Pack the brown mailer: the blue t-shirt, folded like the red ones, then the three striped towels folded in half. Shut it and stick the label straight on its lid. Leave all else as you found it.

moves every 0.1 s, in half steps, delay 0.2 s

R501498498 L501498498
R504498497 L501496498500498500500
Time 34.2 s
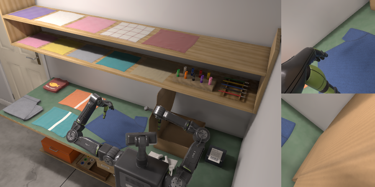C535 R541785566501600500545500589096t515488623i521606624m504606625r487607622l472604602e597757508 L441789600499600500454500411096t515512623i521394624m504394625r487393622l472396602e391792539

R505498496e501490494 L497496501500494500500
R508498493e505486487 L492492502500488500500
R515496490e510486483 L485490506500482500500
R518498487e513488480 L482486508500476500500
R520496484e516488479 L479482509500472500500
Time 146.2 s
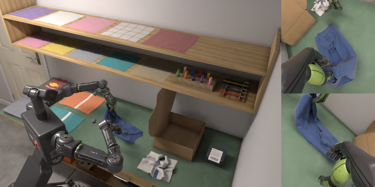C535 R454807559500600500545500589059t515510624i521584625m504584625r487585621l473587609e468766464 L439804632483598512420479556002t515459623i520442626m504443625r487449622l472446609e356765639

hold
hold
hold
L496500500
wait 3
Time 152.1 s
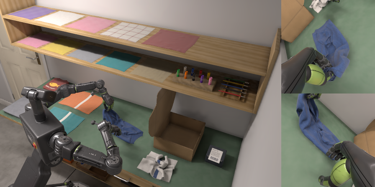C535 R453807556500600500545500589059t515510624i521584625m504584625r487585621l473587609e467766461 L430808638483598512420479556002t515459623i520442626m504443625r487449622l472446609e348768639

L478526515
L483520509
L491510504
L495504502
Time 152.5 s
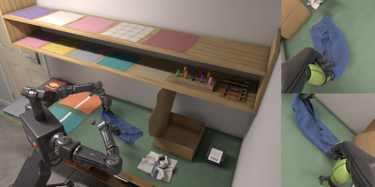C535 R453807556500600500545500589059t515510624i521584625m504584625r487585621l473587609e467766461 L426814641483598512420479556002t515459623i520442626m504443625r487449622l472446609e344771640

hold
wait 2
L497500501
L495504502
L494510503
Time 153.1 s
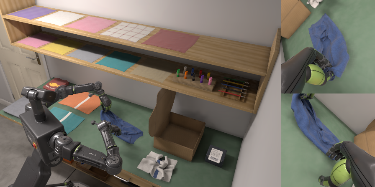C535 R453807556500600500545500589059t515510624i521584625m504584625r487585621l473587609e467766461 L425815642483598512420479556002t515459623i520442626m504443625r487449622l472446609e344771640

L491514504
L491518504
L495520502
L498522499498500499500
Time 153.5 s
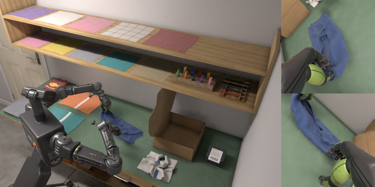C535 R453807556500600500545500589059t515510624i521584625m504584625r487585621l473587609e467766461 L424818643483598512420479556002t515459623i520442626m504443625r487449622l472446609e342773640

L502522497497500496500
L506520494
L508520490499500497500e505508496
L509520489497500496500e506506497
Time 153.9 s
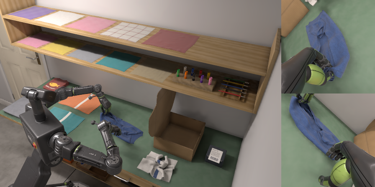C535 R453807556500600500545500589059t515510624i521584625m504584625r487585621l473587609e467766461 L424823642484598511420481556002t515459623i520442626m504443625r487449622l472446609e342776639

L509518489497500496500
L508520490497500494500
L507518492495500493500
L506516494493500492500
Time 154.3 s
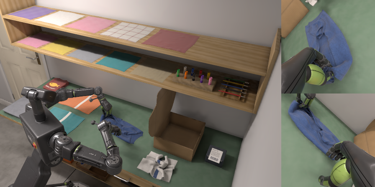C535 R453807556500600500545500589059t515510624i521584625m504584625r487585621l473587609e467766461 L427828640486599510419483557002t515459623i520442626m504443625r487449622l472446609e343778639

L506514494495500493500
L503510495497500494500
L503506495497500496500
hold
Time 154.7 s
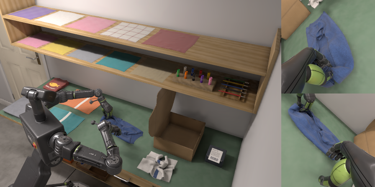C535 R453807556500600500545500589059t515510624i521584625m504584625r487585621l473587609e467766461 L429832639492599506419490557002t515459623i520441626m504443625r487449622l472446609e342781638

hold
hold
hold
L495498502
L494498503499500497500
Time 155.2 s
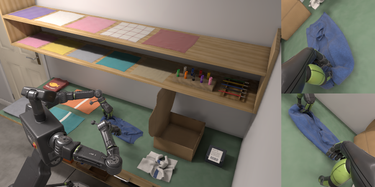C535 R453807556500600500545500589059t515510624i521584625m504584625r487585621l473587609e467766461 L429832639493600505419491557002t515459623i520441626m504443625r487449622l472446609e342782638

L490500506497500496500
L487502507496500495500
L485502510496500495500
L482502513497500494500
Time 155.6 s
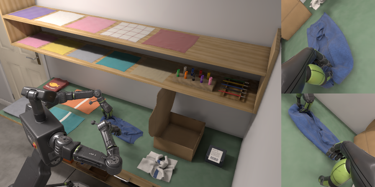C535 R453807556500600500545500589059t515510624i521584625m504584625r487585621l473587609e467766461 L428833640495600503418494558002t515459623i520441626m504443625r487449622l472446609e340782638

L483502511497500494500
L486502508496500495500
L491500509
L493500505498498499500
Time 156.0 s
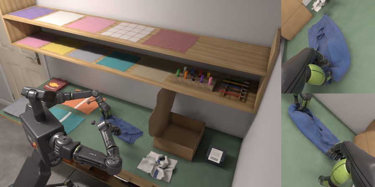C535 R453807556500600500545500589059t515510624i521584625m504584625r487585621l473587609e467766461 L425833642499600501418499558002t515459623i520441626m504443625r487449622l472446609e336784639

hold
L498498499
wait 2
L496498500
L494498503502500501500
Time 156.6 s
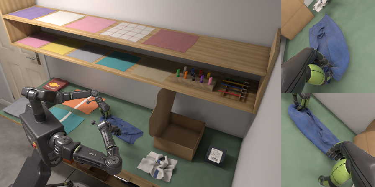C535 R453807556500600500545500589059t515510624i521584625m504584625r487585621l473587609e467766461 L424834643500600500418500557002t515459623i520441626m504443625r487449622l472446609e335784639

L490500506503500504500
L489500508504500505500
L490498506504500505500
L491498504
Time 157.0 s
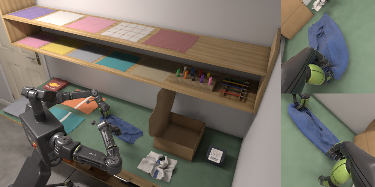C535 R453807556500600500545500589059t515510624i521584625m504584625r487585621l473587609e467766461 L423834644497600502418497557002t515459623i520441626m504443625r487448622l472446609e335784639

L494498503503500504500t501495497i500504498m500499499r500494500l499495501
L495496502t500510501i501492500m500489501r500489500l499488501
L497494501503500504500t500521501i501485500m500483501r500478500l500479500
L497496501t500523501i500483500r500483500
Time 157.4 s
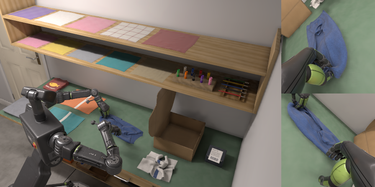C535 R453807556500600500545500589059t515510624i521584625m504584625r487585621l473587609e467766461 L421834645495600503418494557005t515460623i521440625m504441625r487444622l471441610e335783640

L497496501503500502500i500489500m500490500r500488500
L496496500503500504500t500506500i500496500r500494500l501494500
L496496500503500504500
L497496501
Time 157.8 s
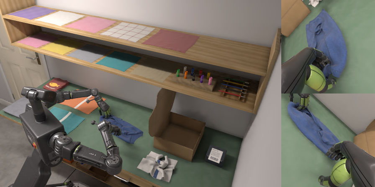C535 R453807556500600500545500589059t515510624i521584625m504584625r487585621l473587609e467766461 L421833645492600505418491557043t515482624i521424625m504425625r487426622l472424609e335782640

L497496501503502502500
L497494501503502504500
L496494500503500504500
L496494500
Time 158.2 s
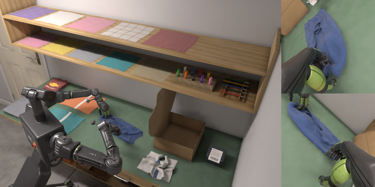C535 R453807556500600500545500589059t515510624i521584625m504584625r487585621l473587609e467766461 L421833646490599507419488557042t515482624i521424626m504424625r487424622l472422610e336781640

L495492502
L494484503
L491472504497500496500
L490460506496500495500
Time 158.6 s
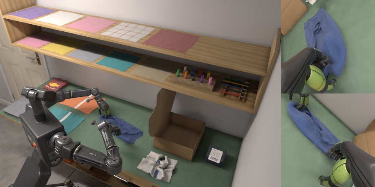C535 R453807556500600500545500589059t515510624i521584625m504584625r487585621l473587609e467766461 L420831646489599508419487557042t515482624i521424626m504424625r487424622l472422610e336780640

L492452507497494494500e483480509
L496450507497488494500
L501454507497480494500
L510456508497472494500
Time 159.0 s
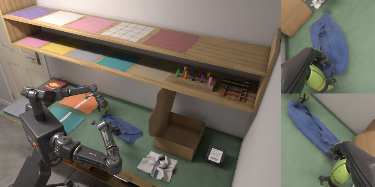C535 R453807556500600500545500589059t515510624i521584625m504584625r487585621l473587609e467766461 L419822647493600505416492554042t515482624i521424626m504424625r487424622l472422610e332777642

L516458509497468494500
L521462507497470494500
L524468506497474496500
L527474506497476496500
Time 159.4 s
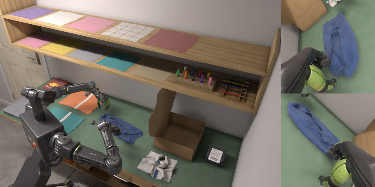C535 R453807556500600500545500589059t515510624i521584625m504584625r487585621l473587609e467766461 L422813649497600501406497534042t515482624i521424626m504424625r487424622l472422610e330774643

L521482503497482496500
L512490502499490497500
hold
hold
